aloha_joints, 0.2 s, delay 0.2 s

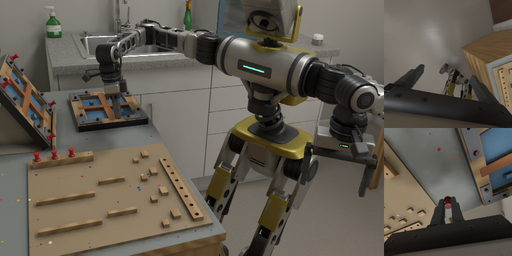R joints 92 91 -94 117 -84 91 67, 312 -394 104, -10 9 -99, -66 -75 0, 15. L joints 94 85 -76 120 -80 106 -119, 330 370 204, 0 0 -100, 42 -91 0, 110. Torso joints 369. Base. Camera 1069 597 671, -68 -58 -45, -67 74 6
[1.648, 1.481, -1.327, 2.089, -1.401, 1.846, -2.073, 1.00, 1.602, 1.587, -1.645, 2.039, -1.466, 1.583, 1.170, 0.14, 0.369, 0.000, 0.000, 0.000]

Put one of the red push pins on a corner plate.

[1.646, 1.483, -1.328, 2.090, -1.403, 1.843, -2.073, 1.00, 1.667, 1.967, -1.694, 2.241, -1.505, 1.643, 1.000, 0.00, 0.370, 0.000, 0.000, 0.000]
